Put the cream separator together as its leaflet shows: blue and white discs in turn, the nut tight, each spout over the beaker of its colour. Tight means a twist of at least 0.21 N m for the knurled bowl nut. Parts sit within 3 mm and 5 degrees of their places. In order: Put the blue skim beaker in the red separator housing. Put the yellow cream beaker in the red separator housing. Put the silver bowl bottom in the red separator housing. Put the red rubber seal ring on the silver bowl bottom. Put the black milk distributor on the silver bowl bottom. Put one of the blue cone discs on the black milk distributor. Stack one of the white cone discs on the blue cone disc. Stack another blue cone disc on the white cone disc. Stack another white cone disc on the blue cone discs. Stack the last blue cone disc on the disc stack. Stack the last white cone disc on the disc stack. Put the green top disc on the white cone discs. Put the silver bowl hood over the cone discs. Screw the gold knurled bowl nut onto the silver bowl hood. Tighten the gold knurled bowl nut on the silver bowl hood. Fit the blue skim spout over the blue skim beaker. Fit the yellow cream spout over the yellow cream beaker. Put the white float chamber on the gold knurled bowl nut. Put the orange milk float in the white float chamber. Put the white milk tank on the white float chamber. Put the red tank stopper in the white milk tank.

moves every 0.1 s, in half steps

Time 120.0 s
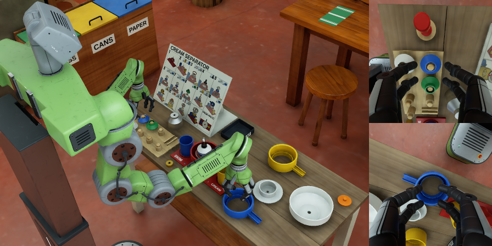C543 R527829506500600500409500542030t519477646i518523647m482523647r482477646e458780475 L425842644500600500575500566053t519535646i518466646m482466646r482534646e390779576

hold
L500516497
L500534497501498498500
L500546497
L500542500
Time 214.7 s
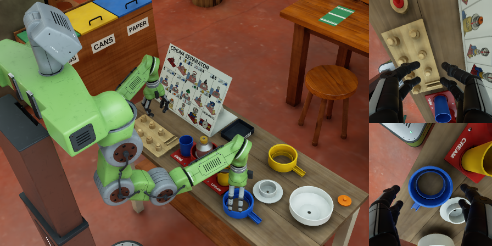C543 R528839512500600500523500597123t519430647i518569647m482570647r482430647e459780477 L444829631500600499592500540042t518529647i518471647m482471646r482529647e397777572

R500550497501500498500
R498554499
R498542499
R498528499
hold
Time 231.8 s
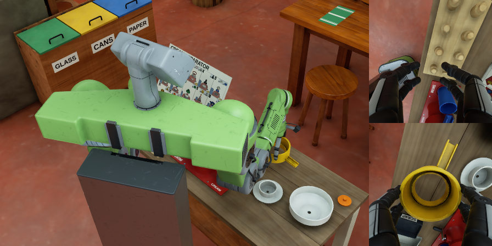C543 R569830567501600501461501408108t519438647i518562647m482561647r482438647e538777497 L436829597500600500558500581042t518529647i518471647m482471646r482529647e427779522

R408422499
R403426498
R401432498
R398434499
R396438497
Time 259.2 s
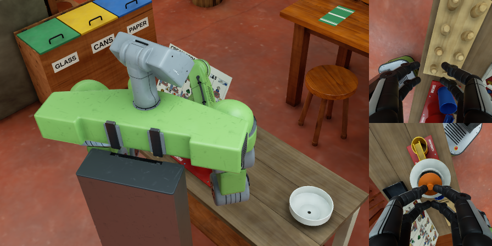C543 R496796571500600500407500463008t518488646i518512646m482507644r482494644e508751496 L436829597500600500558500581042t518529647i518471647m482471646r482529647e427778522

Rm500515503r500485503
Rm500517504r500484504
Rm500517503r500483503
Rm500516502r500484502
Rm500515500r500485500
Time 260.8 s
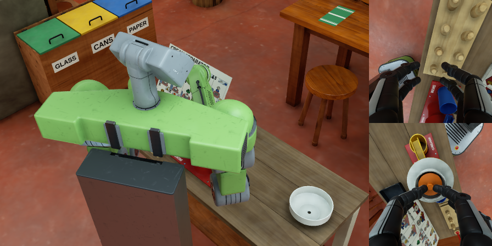C543 R496803571500600500407500463008t518488646i518512646m482546648r482454647e508755496 L436829597500600500558500581042t518529647i518471647m482471646r482529647e427778522

R501516498
R501508498
hold
hold
hold
Rt500494500i500506500m500503499r500497499
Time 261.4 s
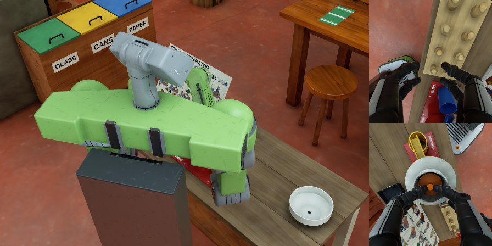C543 R496805571500600500407500463008t518488646i518512646m482546648r482454647e508756496 L436829597500600500558500581042t518529647i518471647m482471646r482529647e427778522

Rt500491500i500509500
Rt500489499i500510499
Rt500497500i500504500
Rt500503501i500498501
Rt500505501i500496501
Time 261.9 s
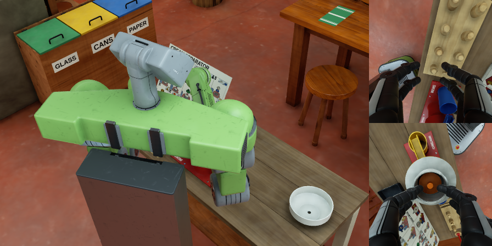C543 R496805571500600500407500463026t518479646i518521646m482549647r482451647e508756496 L436829597500600500558500581042t518529647i518471647m482471646r482529647e427778522

Rt500504500
hold
Ri500499500
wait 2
R503498497500512500500
R504498498500526500500
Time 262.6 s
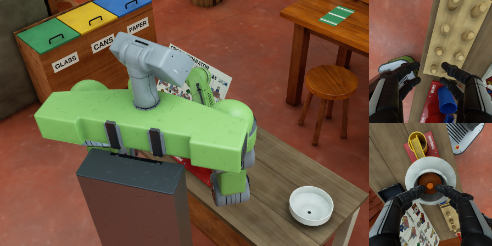C543 R496805571500600500406500466017t518484646i518517646m482549647r482451647e508756496 L436829597500600500558500581042t518529647i518471647m482471646r482529647e427778522

R507498498500542500500
R510500498500554500500
R511500496500564500500
R511498496502568501500
R511498494500566500500
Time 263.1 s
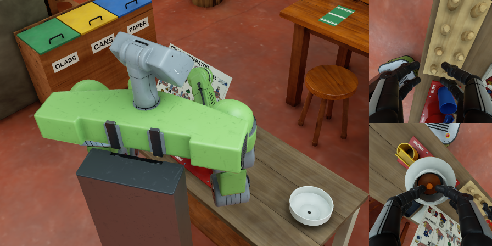C543 R498805571500600500400500508017t518484646i518517646m482549647r482451647e509754495 L436829597500600500558500581042t518529647i518471647m482471646r482529647e427778522

R511500494500562500500
R508500494500550500500
R505498494500538500500
R504496495500526500500
R504500495500516500500
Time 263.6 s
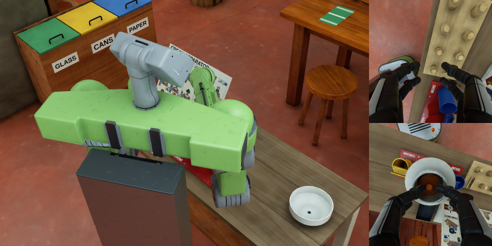C543 R500805570500600500415500553017t518484646i518517646m482549647r482451647e510751494 L436829597500600500558500581042t518529647i518471647m482471646r482529647e427778522

hold
R500498497
hold
hold
Rt500503500
hold
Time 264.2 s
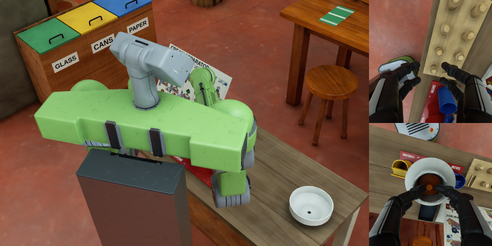C543 R500805570500600500416500555015t518485646i518517646m482549647r482451647e510751494 L436829597500600500558500581042t518529647i518471647m482471646r482529647e427778522

Rt500503500
hold
hold
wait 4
R503478497e502496504
R507458495e502492504
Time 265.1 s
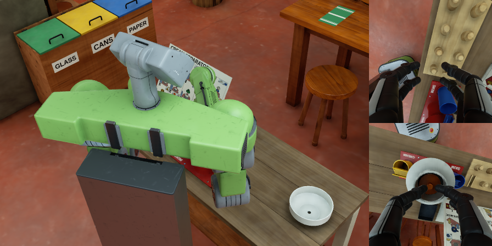C543 R500802570500600500416500555013t518487646i518517646m482549647r482451647e510751494 L436829597500600500558500581042t518529647i518471647m482471646r482529647e427778522

R525450490e510492498
R548462478e518502489
R576478465
R595496455
R606508449
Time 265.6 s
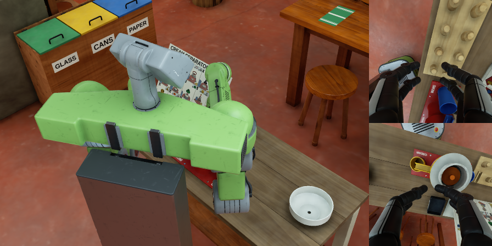C543 R517796563500600500416500555013t518487646i518517646m482549647r482451647e515752489 L436829597500600500558500581042t518529647i518471647m482471646r482529647e427779522

R604516447
R603522446
R600526444
R598528439
R596528438
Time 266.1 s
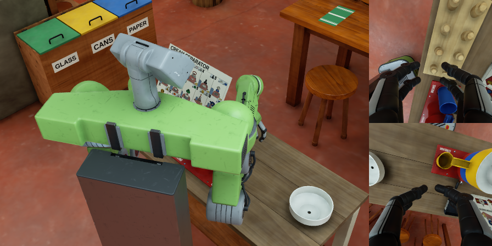C543 R542802549499600500416499555013t518487646i518517646m482549647r482451647e522757478 L436829597500600500558500581042t518529647i518471647m482471646r482529647e427779522

R593528435
R592530434
R589532431
R586534429
R583534426
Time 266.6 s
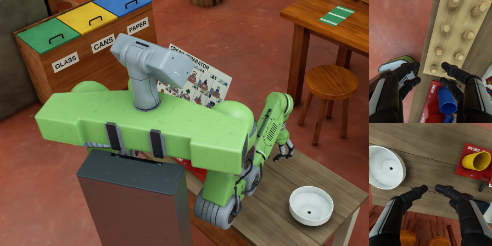C543 R566811532499600500416499555013t518487646i518517646m482549647r482451647e526764469 L436829597500600500558500581042t518529647i518471647m482471646r482529647e427779522

R581536425
R580536424
R577538421
R572542420
R568546419
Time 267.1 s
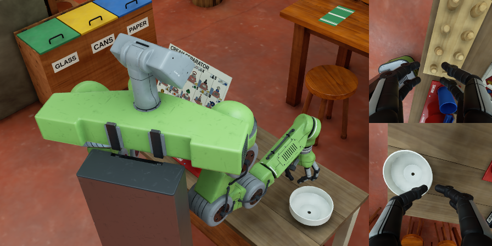C543 R585821513499600500416499555013t518487646i518517646m482549647r482451647e528770463 L436829597500600500558500581042t518529647i518471647m482471646r482529647e427779522

R560548425
R551548436
R535542454
R519534472
R507518485
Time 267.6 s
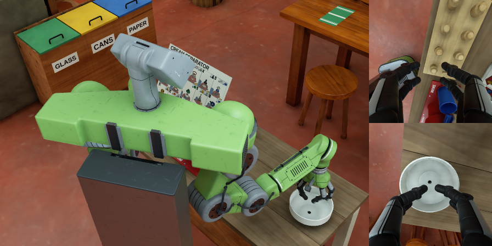C543 R595832500499600500416499555013t518487646i518517646m482549647r482451647e530776460 L436829597500600500558500581042t518529647i518471647m482471646r482529647e427779522

R501506496
R500498500
hold
hold
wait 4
R497498500
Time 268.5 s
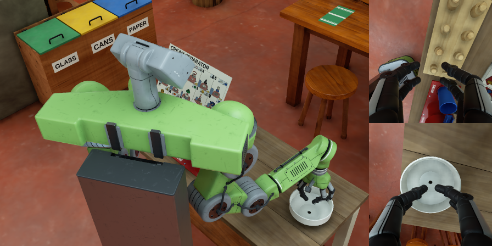C543 R595832500500600500416500555013t518487646i518517646m482549647r482451647e530777460 L436829597500600500558500581042t518529647i518471647m482471646r482529647e427779522

hold
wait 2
Rt500495502i500504501m500503500r500497500
Rt500475505i500526504m500516499r500483499
Rt500445501i500551501m500533494r500464493
Rt500426484i500569488m500545485r500459487
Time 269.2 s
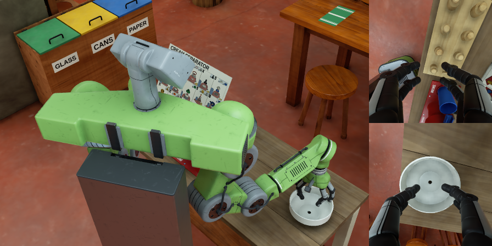C543 R595832500500600500416500555064t518460652i518540651m482565646r482434646e530777460 L436829597500600500558500581042t518529647i518471647m482471646r482529647e427779522

Rt500440477i500559480m500534485r500464483
Rt500467480i500537481m500522486
Rt500487489i500518487
Rr500496497
hold
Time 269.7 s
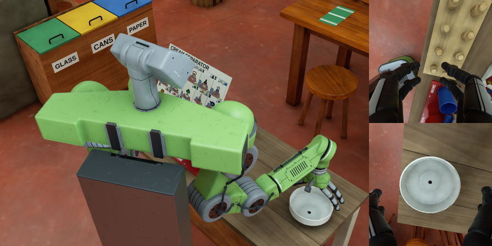C543 R595832500500600500416500555126t518403632i518600630m482602629r482399630e530777460 L436829597500600500558500581042t518529647i518471647m482471646r482529647e427779522

R498502499t500509507i500489507m500487508r500512507
R498514499t500506505i500493504m500492505r500508505
R498526499
R498534499
R498534499
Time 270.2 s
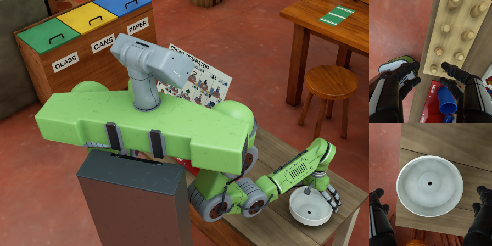C543 R595837500500600500416500555126t518406633i518594634m482594634r482406634e530778460 L436829597500600500558500581042t518529647i518471647m482471646r482529647e427779522

R498536499
R500532497
R500524497
R498518499
hold
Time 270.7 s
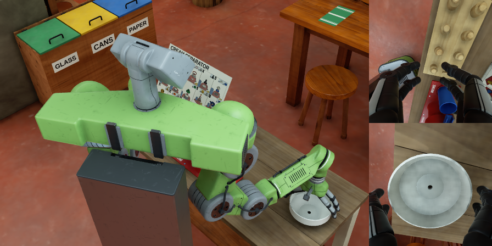C543 R595844500500600500416500555126t518406633i518594634m482594634r482406634e530781460 L436829597500600500558500581042t518529647i518471647m482471646r482529647e427779522

R498502499
hold
hold
Rt500503503i500496503m500497502r500503502
R498500499t500505504i500495504m500495503r500505503
Rt500505504
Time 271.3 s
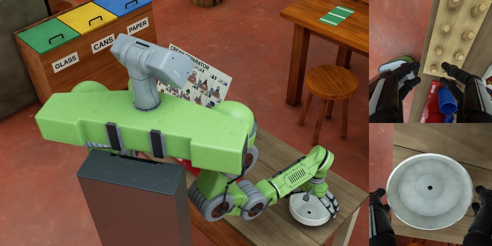C543 R595845500500600500416500555126t518407634i518592635m482593635r482407635e529781460 L436829597500600500558500581042t518529647i518471647m482471646r482529647e427779522

Rt500506504i500495503m500496503r500504503
Ri500493505m500495504r500505504
Rt500504503
Rt500499499i500495504m500494504r500506504
Ri500499500m500494504r500501501
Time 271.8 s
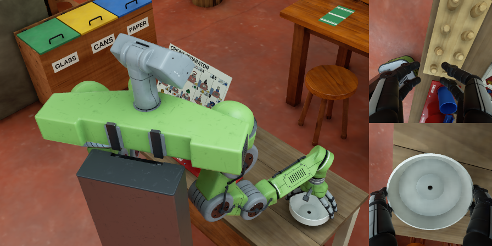C543 R595845500500600500416500555126t518414639i518586640m482586639r482413639e529781460 L436829597500600500558500581042t518529647i518471647m482471646r482529647e427779522

Rt500508504i500485506m500488506r500513506
Rt500517508i500471510m500474509r500528510
Rt500524509i500460510m500461510r500540511
R500500497i500461510r500539511
R497488500502500501500
R492472509
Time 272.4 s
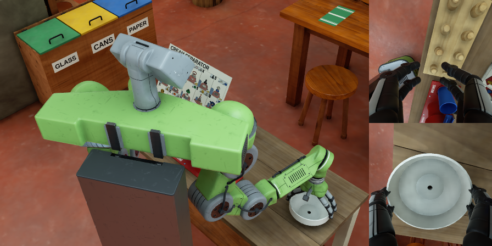C543 R595844500500600500416500555126t518416640i518581642m482582642r482415640e529781460 L436829597500600500558500581042t518529647i518471647m482471646r482529647e427779522

R479452527
R465438546
R453430563
R447430570
R444432573
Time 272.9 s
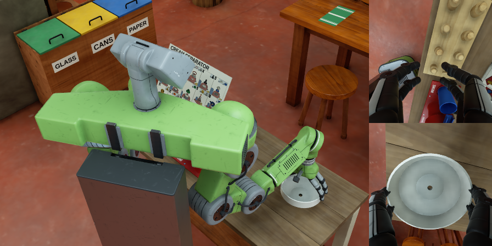C543 R588831511500600500416500555126t519416640i518581642m482582642r482415640e528775462 L436829597500600500558500581042t518529647i518471647m482471646r482529647e427779522

R444436573
R448440569502498501500
R453448563
R464460548
R473472534
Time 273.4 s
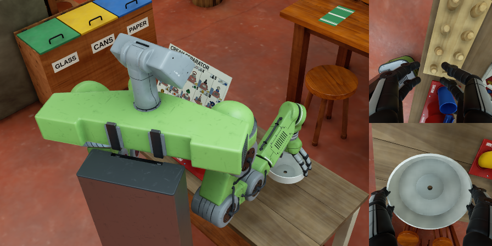C543 R574816529500600501416500554126t519416640i518581642m482582642r482415640e528767468 L436829597500600500558500581042t518529647i518471647m482471646r482529647e427779522

R486484517
hold
hold
hold
hold
